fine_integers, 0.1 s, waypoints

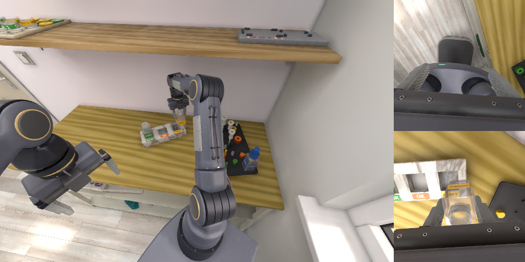R 491 -539 153, 0 0 -100, -50 -86 0, 52. L 308 -25 369, 0 0 -100, 0 -100 0, 110. Base. Head -54 47. Camera 20 -66 730, 40 -55 -74, -81 -59 0
49145,-53878,15300,30307,-8204,-35,5181,30835,-2514,36854,-31401,0,20,11000,0,0,0,-9411,8267

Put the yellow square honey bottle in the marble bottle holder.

51784,-52749,14749,30244,-8433,-48,4771,30740,-2479,36876,-31411,1,12,11000,-9,-23,5,-9390,8267
